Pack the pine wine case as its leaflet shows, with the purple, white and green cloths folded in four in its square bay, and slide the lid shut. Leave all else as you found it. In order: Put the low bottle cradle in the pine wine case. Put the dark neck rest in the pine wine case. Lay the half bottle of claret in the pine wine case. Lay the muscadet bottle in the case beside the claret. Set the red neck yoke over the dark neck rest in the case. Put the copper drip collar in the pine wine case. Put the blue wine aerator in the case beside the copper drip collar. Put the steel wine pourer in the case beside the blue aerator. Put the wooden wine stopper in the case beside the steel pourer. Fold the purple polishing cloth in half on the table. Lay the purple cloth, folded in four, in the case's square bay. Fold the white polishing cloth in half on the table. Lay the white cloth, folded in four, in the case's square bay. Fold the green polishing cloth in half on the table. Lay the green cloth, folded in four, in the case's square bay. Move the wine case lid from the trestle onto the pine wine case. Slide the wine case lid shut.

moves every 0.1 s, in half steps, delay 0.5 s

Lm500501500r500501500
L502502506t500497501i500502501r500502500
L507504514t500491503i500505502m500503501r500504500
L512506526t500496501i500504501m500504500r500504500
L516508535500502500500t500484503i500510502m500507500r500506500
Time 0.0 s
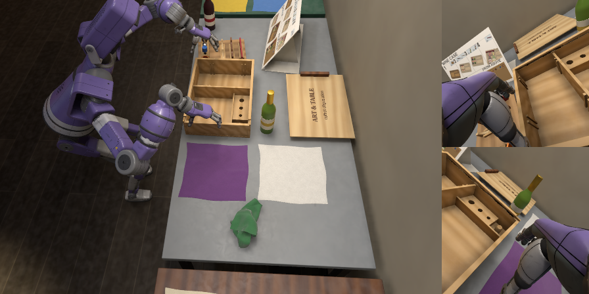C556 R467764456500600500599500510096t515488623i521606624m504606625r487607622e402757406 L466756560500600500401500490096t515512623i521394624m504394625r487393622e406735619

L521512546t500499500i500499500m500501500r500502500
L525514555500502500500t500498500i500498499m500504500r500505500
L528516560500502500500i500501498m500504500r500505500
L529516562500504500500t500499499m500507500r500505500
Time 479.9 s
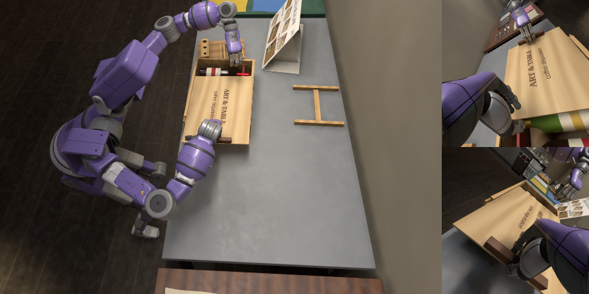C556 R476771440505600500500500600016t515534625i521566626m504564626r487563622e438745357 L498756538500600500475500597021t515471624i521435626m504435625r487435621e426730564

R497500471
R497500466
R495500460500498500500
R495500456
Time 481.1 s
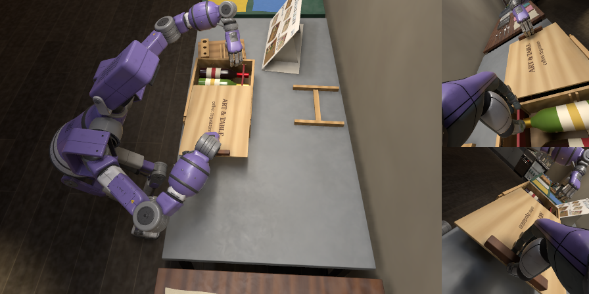C556 R474772422506600501498499600012t516536624i521564625m504563625r488561621e427747345 L498756538500600500475500597021t515471624i521435626m504435625r487435621e426730564

R493500454
R496498455
R495498453
R493500454
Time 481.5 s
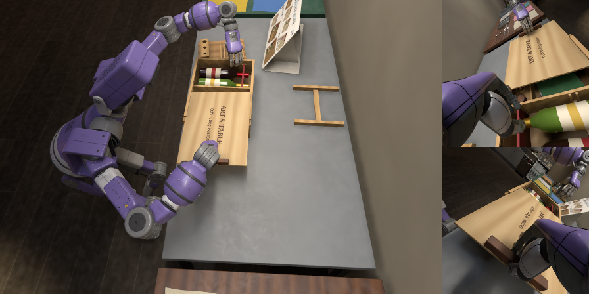C556 R472772411505600501497500600012t516536624i521564625m504563625r488561621e422746340 L498756538500600500475500597021t515471624i521435626m504435625r487435621e426730564

R493500454
R495498456
R494498458
R496500464
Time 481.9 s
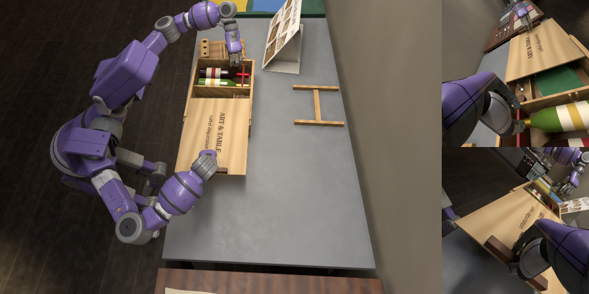C556 R471772401505600501497500600012t516536624i521564625m504563625r488561621e416746336 L498756538500600500475500597021t515471624i521435626m504435625r487435621e426730564

R497500471t500520493m501492497
R497498478
R498498482
R498500487
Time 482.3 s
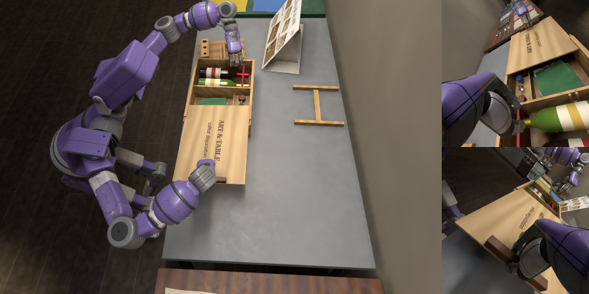C556 R470772392505600501497500600012t516536624i521564625m504562625r488561621e411746333 L498756538500600500475500597021t515471624i521435626m504435625r487435621e426730564

R498500494
hold
R500498500
hold
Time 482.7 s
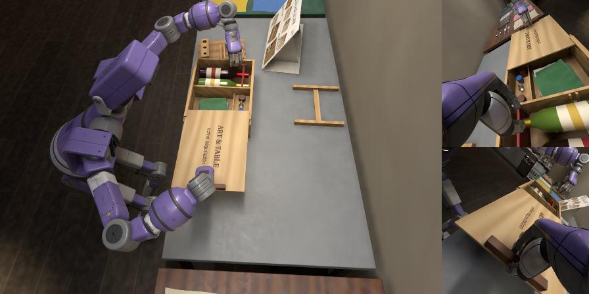C556 R469772386505600500497500600012t516536624i521564625m504562625r488561621e408746332 L498756538500600500475500597021t515471624i521435626m504435625r487435621e426730564

hold
hold
R499500496
R500500493
R499500488
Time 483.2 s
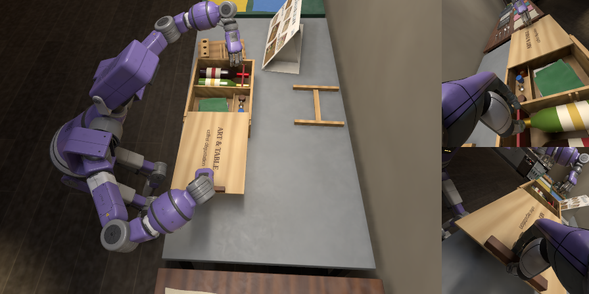C556 R469772385505600500497500600012t516536624i521564625m504562625r488561621e408746332 L498756538500600500475500597021t515471624i521435626m504435625r487435621e426730564

R497498485e489494495
R497498481e489492495
R497498478e489494495
R499500477
R499498477
R498498479
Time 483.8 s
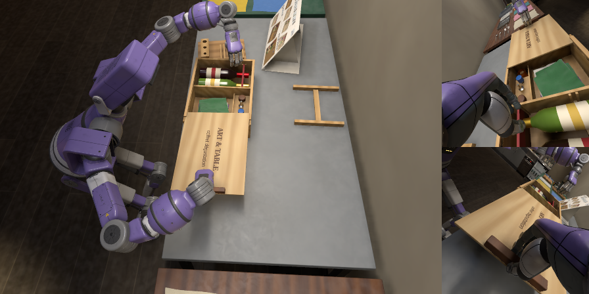C556 R469772383505600500497500600012t516536624i521564625m504562625r488561621e406746331 L498756538500600500475500597021t515471624i521435626m504435625r487435621e426730564

R496500483
R498500487
R499498491
hold
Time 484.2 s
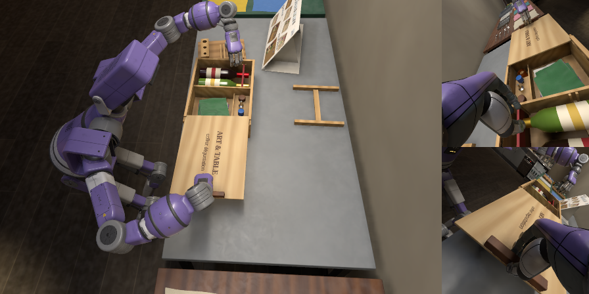C556 R468772377505600500497500600012t516536624i521564625m504562625r488561621e404745331 L498756538500600500475500597021t515471624i521435626m504435625r487435621e426730564

R502500499501500502500
R502502499499500503500
R500504500501500504500
R500504500501500504500
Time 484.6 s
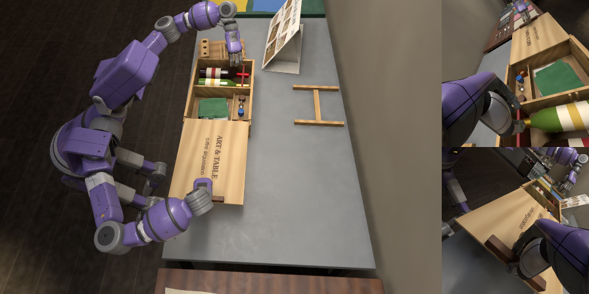C556 R468772375505600500497500600012t516536624i521564625m504562626r488561621e403745330 L498756538500600500475500597021t515471624i521435626m504435625r487435621e426730564

R503504501501500504500
R503504501
R501502502499500503500
R500500500
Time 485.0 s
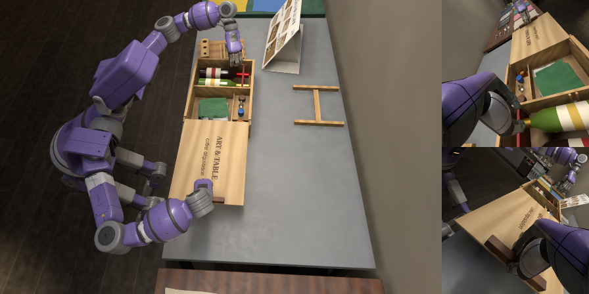C556 R468772374503600501497500600012t516536624i521564625m504562626r488561621e404745330 L498756538500600500475500597021t515471624i521435626m504435625r487435621e426730564

hold
hold
hold
hold
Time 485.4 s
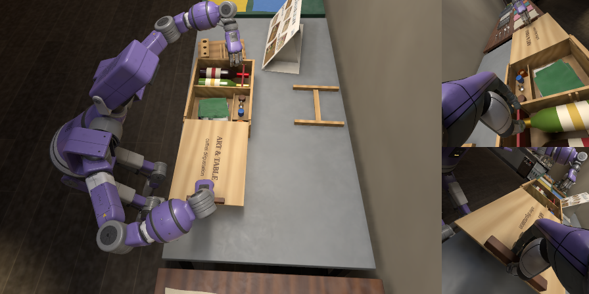C556 R468773374501600501497499600012t516535624i521564625m504562625r488561621e405746331 L498756538500600500475500597021t515471624i521435626m504435625r487435621e426730564

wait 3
R499498503
R499498506
R501498512
R502498513
R502498518
R502498521502502499500
R504500524
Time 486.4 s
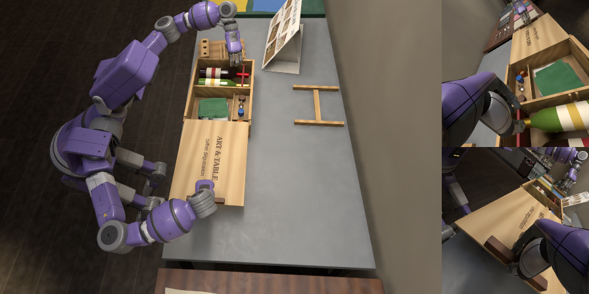C556 R468773375500600500497500600012t516535624i521564625m504562625r488561621e405746331 L498756538500600500475500597021t515471624i521435626m504435625r487435621e426730564

R502500525500502500500
R502498528
R503498529500502500500
R504498524
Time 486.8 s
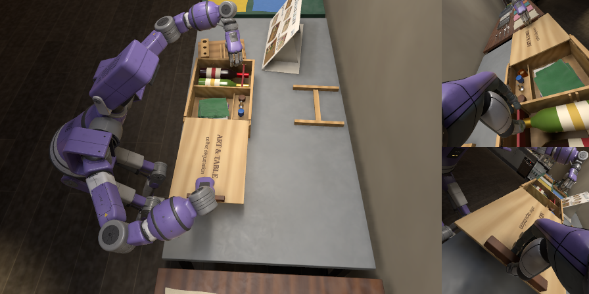C556 R469773378500600501497499600012t516535624i521564625m504562625r488561621e407746331 L498756538500600500475500597021t515471624i521435626m504435625r487435621e426730564

R503500519501502502500
R502500518
R501500516
R501498512
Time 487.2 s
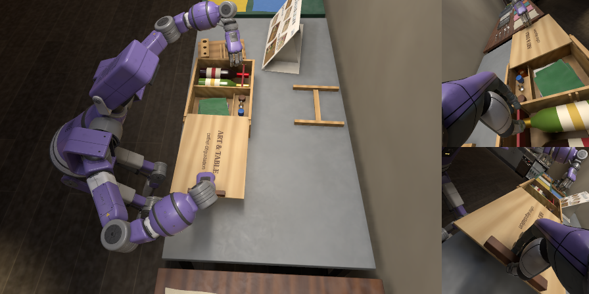C556 R469773384501600501499499600012t516535624i521564625m504562625r488561621e409746332 L498756538500600500475500597021t515471624i521435626m504435625r487435621e426730564

R501498509500502500500
hold
hold
Rt500521491i499489496m500492496r500499500
